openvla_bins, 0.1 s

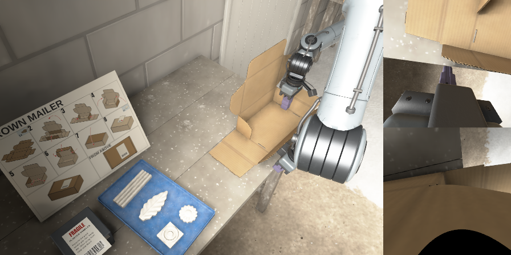R 393 -92 1228, -3 68 74, 70 -51 50, 7. L 294 136 997, -20 44 87, 70 -56 44, 0. Base. Camera 1630, 3 -67 -74

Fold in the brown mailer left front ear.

128 128 128 128 128 128 0 128 128 128 128 128 128 0 128 128 128
